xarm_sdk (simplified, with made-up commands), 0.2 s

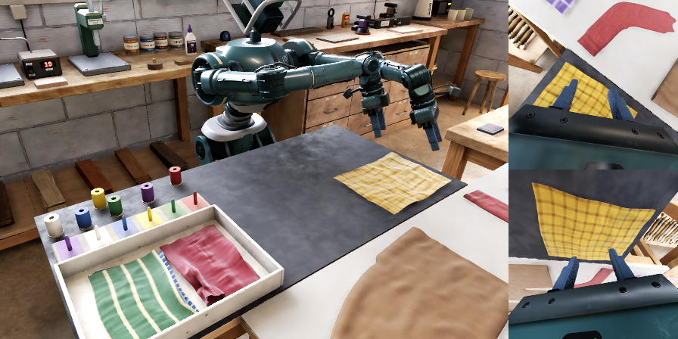R 540 100 164, 34 13 -93, -37 93 0, 56. L 699 157 164, 45 18 -88, 36 -93 0, 56. Base. Camera 1134 -930 651, -66 56 -50, 64 77 2
right.set_servo_cartesian([539.8, 99.9, 164.2, -179.7, 21.6, -158.2])
right.set_gripper_position(434)
left.set_servo_cartesian([699.2, 157.4, 163.9, -179.7, -28.8, 21.0])
left.set_gripper_position(433)
base.move(0.0, 0.0, 0.0)

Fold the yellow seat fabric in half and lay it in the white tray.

right.set_servo_cartesian([537.2, 105.8, 149.7, -179.8, 21.1, -163.0])
left.set_servo_cartesian([698.7, 149.6, 149.0, -179.7, -28.3, 16.2])
base.move(0.0, 0.2, 0.0)
